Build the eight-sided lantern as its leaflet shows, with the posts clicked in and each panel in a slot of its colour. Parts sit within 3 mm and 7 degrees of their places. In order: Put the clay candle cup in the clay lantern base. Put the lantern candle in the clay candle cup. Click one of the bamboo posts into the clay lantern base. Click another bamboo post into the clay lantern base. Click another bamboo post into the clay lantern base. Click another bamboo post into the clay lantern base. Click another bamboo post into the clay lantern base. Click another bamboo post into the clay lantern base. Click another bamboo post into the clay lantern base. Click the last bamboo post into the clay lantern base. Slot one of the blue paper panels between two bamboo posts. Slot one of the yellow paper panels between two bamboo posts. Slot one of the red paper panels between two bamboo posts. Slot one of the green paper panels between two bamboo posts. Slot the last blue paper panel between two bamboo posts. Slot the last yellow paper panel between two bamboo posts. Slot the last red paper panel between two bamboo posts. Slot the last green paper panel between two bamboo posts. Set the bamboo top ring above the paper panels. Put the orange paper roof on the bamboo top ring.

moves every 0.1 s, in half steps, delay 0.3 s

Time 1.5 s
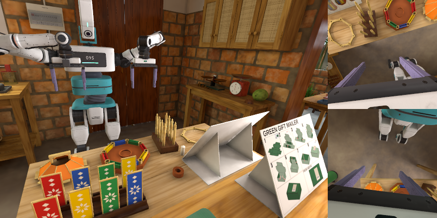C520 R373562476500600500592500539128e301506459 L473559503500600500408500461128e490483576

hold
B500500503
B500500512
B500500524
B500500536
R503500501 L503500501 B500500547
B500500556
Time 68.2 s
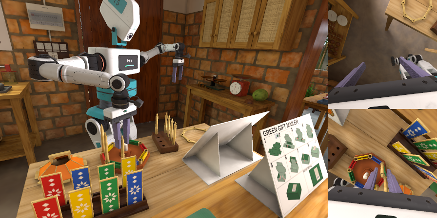C520 R463594400501600500444500417034e388523408 L532562591500600500456500410128e492501654

R520424548504496505500
R530448570503494508500
R538470587504492507500e559474501
R540492594505492509500
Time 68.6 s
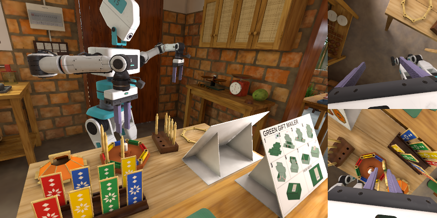C520 R465575406499600501445501416034e392519408 L532562591500600500456500410128e492501654

R541508596505492509500
R541520596507492508500
R543524595506494506500
R540526594504494507500
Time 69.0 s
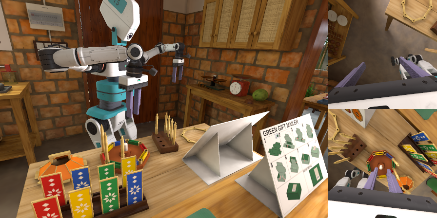C520 R473572423493600503450499413034e406515409 L532562591500600500456500410128e492500654

R540526594504492507500e580500524
R540526594504492507500e580496530
R539524592504492507500
R539522590504494507500
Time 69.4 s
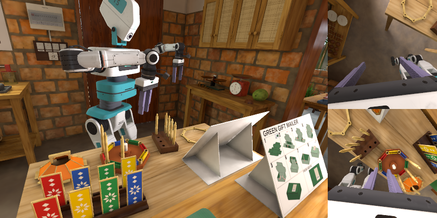C520 R483578447486599506456499410034e424515413 L532562591500600500456500410128e492500654

R537522585504494505500
R529520566503494503500
R520514548503496503500
R512508530
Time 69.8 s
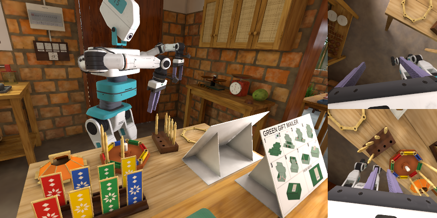C520 R491583468480598508461499408034e441516422 L532562591500600500456500410128e492501654

R507504515
R504500505
hold
hold
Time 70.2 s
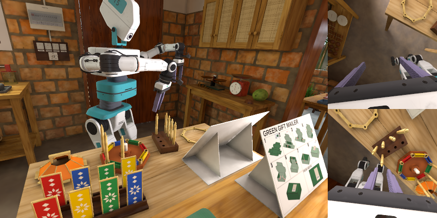C520 R494585475478597508462499407034e447517427 L532562591500600500456500410128e492501654

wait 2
R500522500
R500548500
R500564500
R499568498
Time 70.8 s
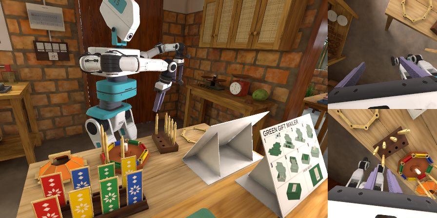C520 R495587475478597509462500407034e447518427 L532562591500600500456500410128e492501654

R500556500
R500536500
R500516500
hold
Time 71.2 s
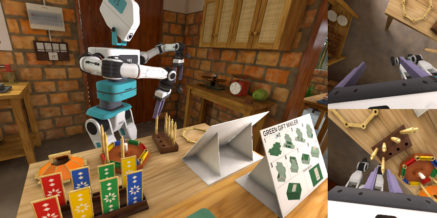C520 R495600475478597509462500407034e448525427 L532562591500600500456500410128e492501654

hold
R500500500500500500466
hold
hold
hold
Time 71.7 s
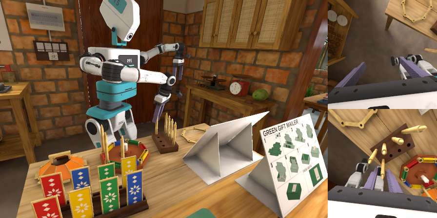C520 R495603475478597509462500407034e448526427 L532562591500600500456500410128e492501654

hold
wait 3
R500480500
R500458500
R500450500
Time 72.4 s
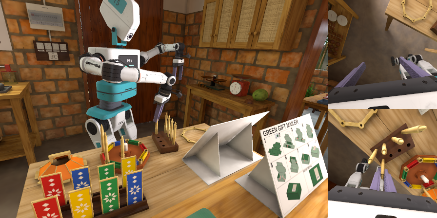C520 R495603475478597509462500407013e448526427 L532562591500600500456500410128e492501654

R495454497
R482464489
R463472479500498500500
R440480465
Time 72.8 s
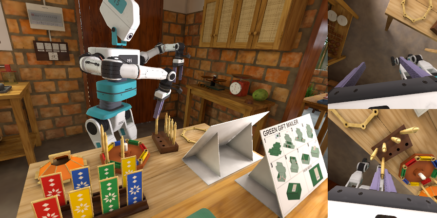C520 R495594475478597509462500407013e447522426 L532562591500600500456500410128e492501654

R420486455501498502500
R412490452e414494453
R411494450501498502500e411490460
R409496450501496502500e406498466
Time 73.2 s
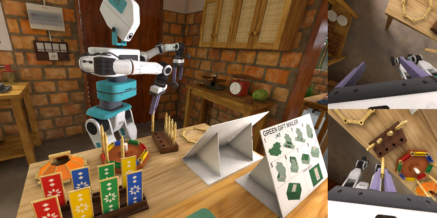C520 R482588468479597508463500407013e435519418 L532562591500600500456500410128e492501654

R409496448e402508472
R409498448499498503500e398504479
R409502450499498503500
R414504453501496502500
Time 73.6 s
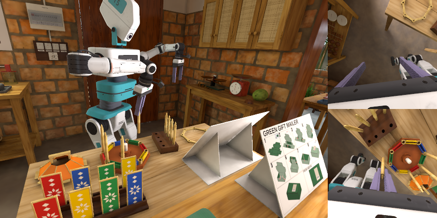C520 R464587458479597509465501406013e413519410 L532562591500600500456500410128e492500654

R421508455
R438510466
R459512478
R478516486499498503500
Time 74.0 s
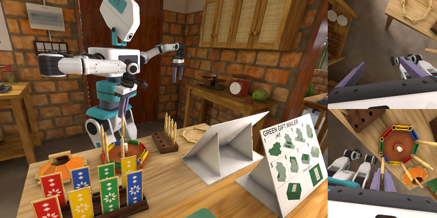C520 R443588446478597508467501406013e389522408 L532562591500600500456500410128e492501654

R489516493
R497510497
hold
hold
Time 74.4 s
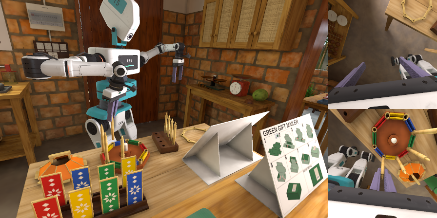C520 R437591442477597508468500405013e382523409 L532562591500600500456500410128e492501654

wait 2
R500502500
R501506502
R499510503
R500510500
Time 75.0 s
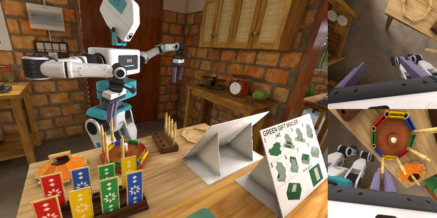C520 R437592442477597508468500405013e382524409 L532562591500600500456500410128e492501654

R500510500
R500510500
R500510500
R500510500
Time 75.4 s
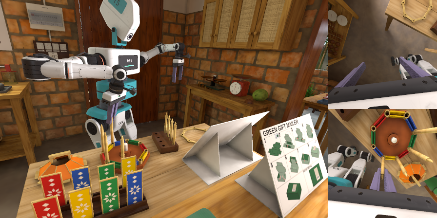C520 R437594442477597508468500405013e382524409 L532562591500600500456500410128e492501654

R500510500
R500510500
R500510500
R500510500
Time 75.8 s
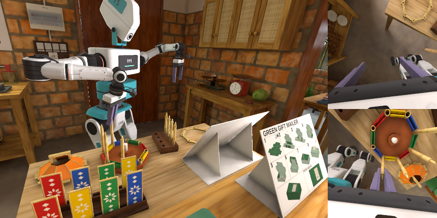C520 R437596442477597508468500405013e382525409 L532562591500600500456500410128e492501654

R500510500
R500510500
R500510500
R500510500
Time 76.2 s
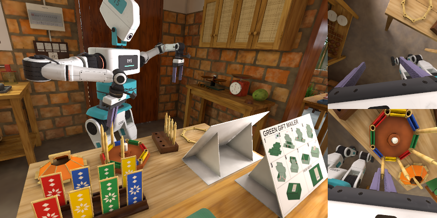C520 R437599442477597508468500405013e383525409 L532562591500600500456500410128e492501654

R500516500
R500520500
R499502498
R500500500
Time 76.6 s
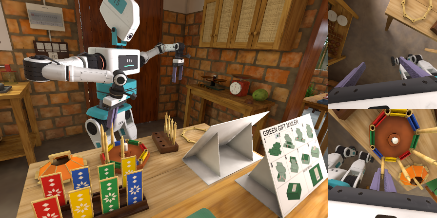C520 R437599442477597507468500405013e383525409 L532562591500600500456500410128e492501654

hold
hold
hold
hold
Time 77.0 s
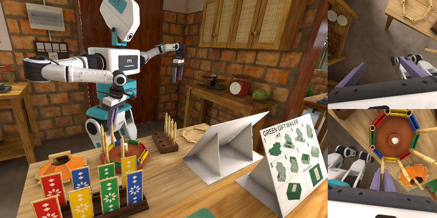C520 R437599442477597508468500405013e383525409 L532562591500600500456500410128e492501654

R500498500
R500496500
hold
hold
R500500500
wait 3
R500500500500500500522
hold
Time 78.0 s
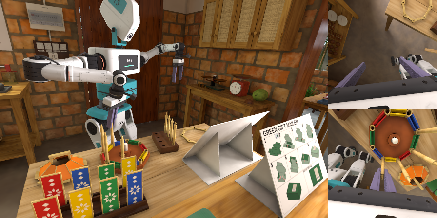C520 R437599442478597508468500405013e383525409 L532562591500600500456500410128e492501654

hold
hold
hold
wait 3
R500476500
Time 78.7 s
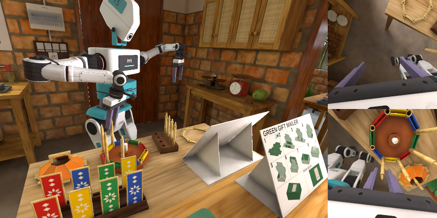C520 R437599442477597508468500405035e383525409 L532562591500600500456500410128e492501654

R500452500
R504438501
R513432502500502500500
R535444503499504498500
R558464504499506496500
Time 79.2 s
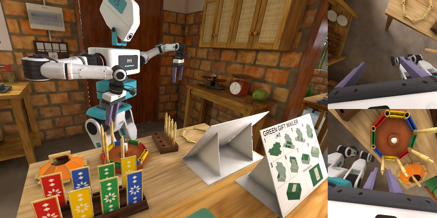C520 R438588442478597508467500406035e382524409 L532562591500600500456500410128e492501654

R584484505498508494500
R599500507497510492500e586484499
R606506507496512493500
R605506505495512491500
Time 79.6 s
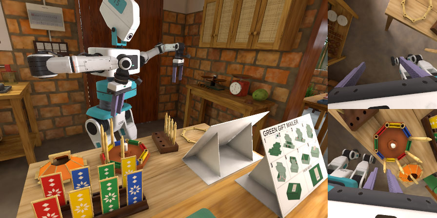C520 R450581443481598508463500407035e394521408 L532562591500600500456500410128e492501654

R605506505497510491500
R605508505497510491500
R606508507495512491500
R608506506494512489500
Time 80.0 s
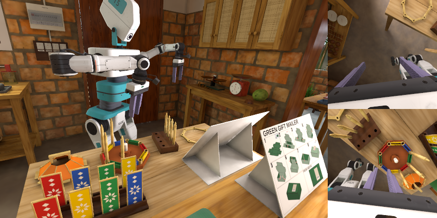C520 R473582445487599506455500411035e413519410 L532562591500600500456500410128e492501654

R607506504494512489500
R605506505495512491500e573496536
R602506504495510491500e571492542
R596506504495510491500
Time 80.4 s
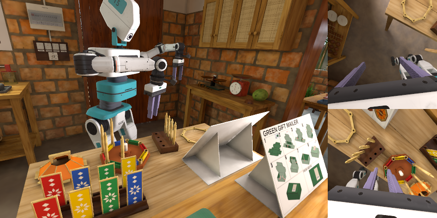C520 R499584447494600504446500416035e431519416 L532562591500600500456500410128e492501654

R577504502496508493500
R555504500496506493500
R535504499
R519502500
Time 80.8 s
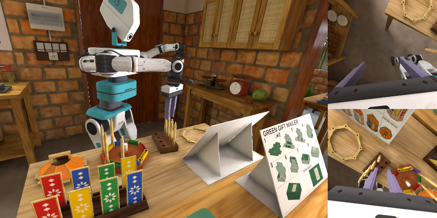C520 R518585448498600501441500419035e446518426 L532562591500600500456500410128e492501654

R508500499
hold
hold
hold
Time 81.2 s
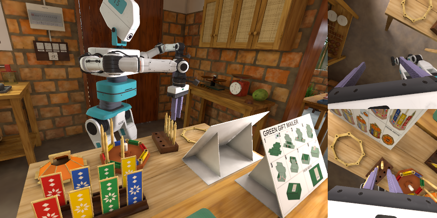C520 R522585448500600500440500420035e449518429 L532562591500600500456500410128e492501654

hold
R502522499
R502548499
R502566499500502500500
R500568500
R500556500
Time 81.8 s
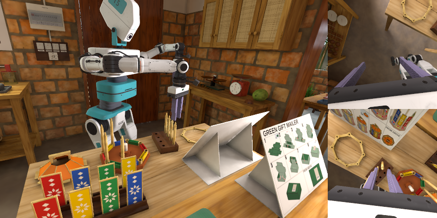C520 R522588448500600500440500420035e450521428 L532562591500600500456500410128e492501654

R500536500
R500516500
R500506500
hold
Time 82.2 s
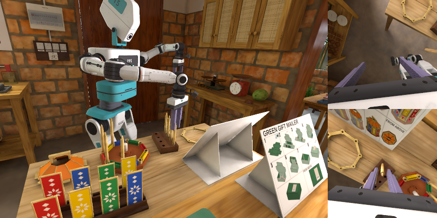C520 R522602448500600500439500420035e450526429 L532562591500600500456500410128e492501654

R499500498500500500466
hold
hold
hold
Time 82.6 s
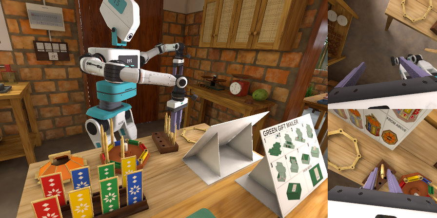C520 R522603448500600500439500420035e450527429 L532562591500600500456500410128e492501654

hold
hold
hold
hold
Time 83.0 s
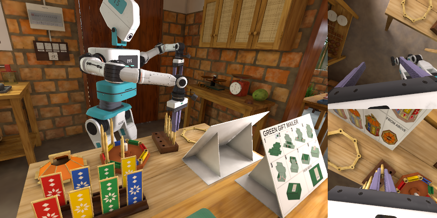C520 R522603448500600500439500420013e450527429 L532562591500600500456500410128e492501654

R500478500
R500458500
R498450501
R497452499
R482462485500498500500
R466472469
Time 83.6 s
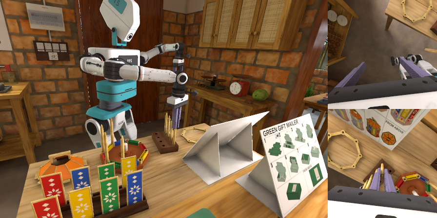C520 R522595448500600500439500420013e449523428 L532562591500600500456500410128e492501654

R445480451
R431486439501498502500
R425490434
R425494433501498502500
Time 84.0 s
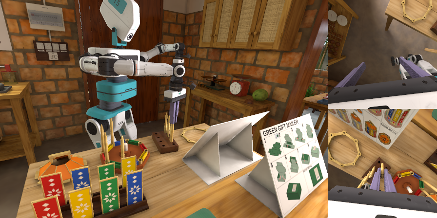C520 R513588439501600500440500420013e442520422 L532562591500600500456500410128e492501654

R422496431501496502500
R422498431
R427502434498498501500e421496478
R433506438498498501500
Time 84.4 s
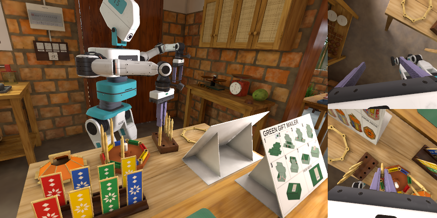C520 R496587424500600500442500418013e424520413 L532562591500600500456500410128e492501654

R446510453501498502500
R461514467
R479516482
R491516492
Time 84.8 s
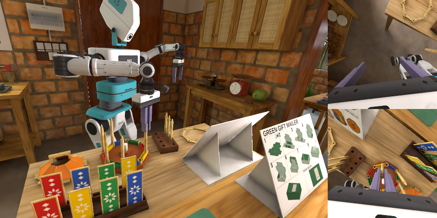C520 R482589411500600500443500418013e408521409 L532562591500600500456500410128e492501654

R497510497
hold
hold
hold
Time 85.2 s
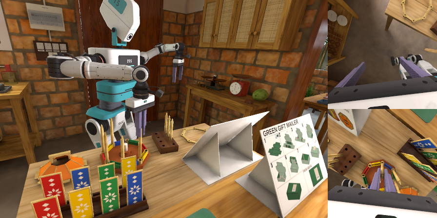C520 R480591409500600500443500418013e405522408 L532562591500600500456500410128e492501654

hold
R501502502
R503508501
R503512501
R500510500
R500510500
R500510500
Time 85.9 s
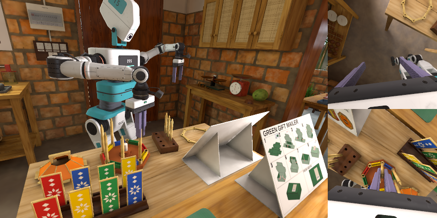C520 R481593410500600500443500418013e406522408 L532562591500600500456500410128e492501654

R500510500
R500510500
R500510500
R500510500
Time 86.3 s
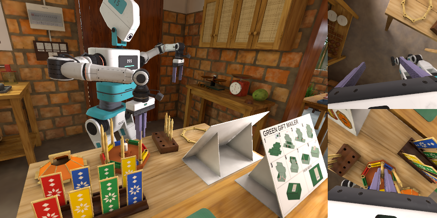C520 R481595410500600500443500418013e406523408 L532562591500600500456500410128e492501654

R500512500
R500512500
R501510502
R501510502
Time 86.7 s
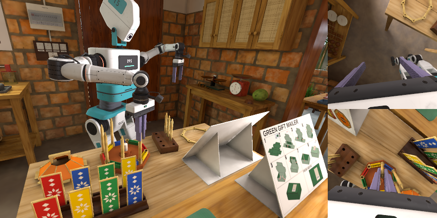C520 R481597410500600500443500418013e406524408 L532562591500600500456500410128e492501654

R500510500
R500510500
R500514500
R500518500
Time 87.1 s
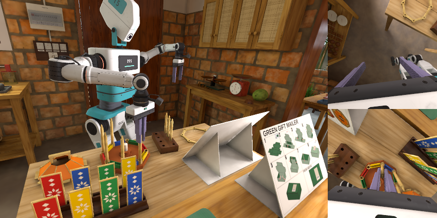C520 R481599410500600500443500418013e406524408 L532562591500600500456500410128e492501654

R500524500
R500528500
R500502500
hold
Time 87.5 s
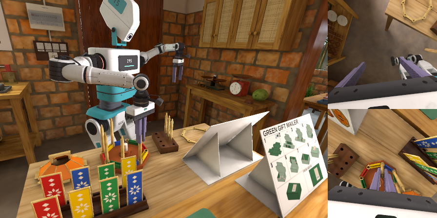C520 R481599410499600500443499418013e406525408 L532562591500600500456500410128e492501654

hold
hold
hold
hold
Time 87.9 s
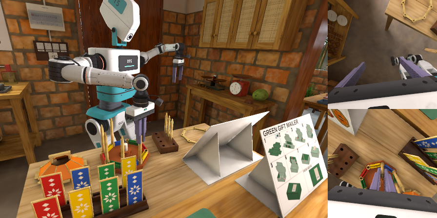C520 R481600409500600500443500418013e406525408 L532562591500600500456500410128e492501654

R501498502
R501496502
hold
hold
R501496502500500500521
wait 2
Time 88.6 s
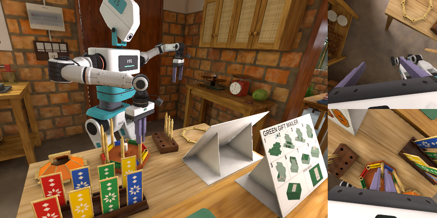C520 R481600409500600500443500418013e406525408 L532562590500600500456500410128e492501654

hold
R500498500501500502500
hold
hold
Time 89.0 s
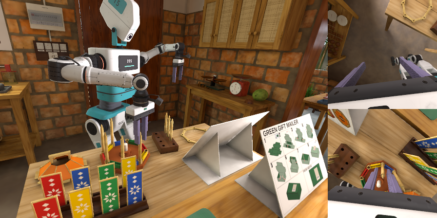C520 R481599410500600500443500418034e406525408 L532562591500600500456500410128e492501654

hold
R500478500
R500454500
R500434500
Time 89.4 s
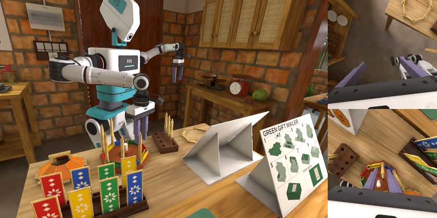C520 R481599410500600500443500418034e406524408 L532562591500600500456500410128e492501654

R502428506
R513444519501504502500
R527470535503506501500
R544492555503510503500
